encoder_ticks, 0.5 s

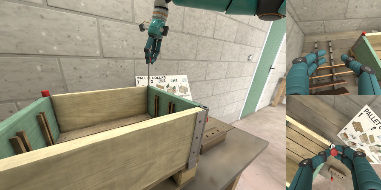R joints 86 70 -52 83 -90 93 -87, 566 -316 1104, 26 9 -96, 49 -87 5, 7, tips 0 -14 145, 12 12 147, -12 9 146. L joints 101 103 -91 134 -115 43 -36, 477 287 1082, 71 -19 -68, -27 -96 -1, 38, tips 0 28 145, 12 -27 146, -12 -27 146. Torso joints 482. Base. Head -31 17. Camera 188 -49 1082, 81 -50 -30, -52 -85 0
3030,2842,1451,2988,1025,3102,1058,7,0,-14,145,12,12,147,-12,9,146,3201,3216,1016,3567,744,2538,1634,38,0,28,145,12,-27,146,-12,-27,146,482,0,0,2048,1690,2245

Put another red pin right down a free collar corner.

2964,2845,1441,3025,1002,3037,1070,0,0,-4,141,12,-1,142,-12,5,145,3200,3216,1016,3567,744,2538,1634,37,0,27,145,12,-27,146,-12,-27,146,482,0,0,2048,1690,2245
